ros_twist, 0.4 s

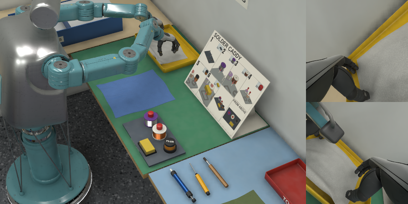R 718 -31 55, 2 1 -100, 100 -2 2, 55, tips 15 12 124, 21 82 125, 4 82 125. L 754 177 19, -3 14 -99, -97 -24 0, 69, tips 15 -5 124, 22 -91 125, 4 -87 125. Base. Camera -249 -1717 1475, 34 66 -67, 88 -47 0

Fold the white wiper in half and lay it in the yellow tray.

right_twist: {linear: {x: 0.000, y: 0.000, z: 0.000}, angular: {x: 0.00, y: 0.00, z: 0.00}}
right_gripper: {position: 0.055}
right_thumb: {thumb_x: 0.000, thumb_y: 0.000, thumb_z: 0.000}
right_index: {index_x: 0.000, index_y: 0.000, index_z: 0.000}
right_middle: {middle_x: 0.000, middle_y: 0.000, middle_z: 0.000}
left_twist: {linear: {x: -0.005, y: 0.001, z: -0.001}, angular: {x: -0.01, y: -0.01, z: -0.06}}
left_gripper: {position: 0.074}
left_thumb: {thumb_x: 0.000, thumb_y: 0.009, thumb_z: 0.000}
left_index: {index_x: -0.002, index_y: -0.003, index_z: 0.000}
left_middle: {middle_x: 0.000, middle_y: -0.010, middle_z: 0.000}
cmd_vel: {linear: {x: 0.000, y: 0.000}, angular: {z: 0.000}}
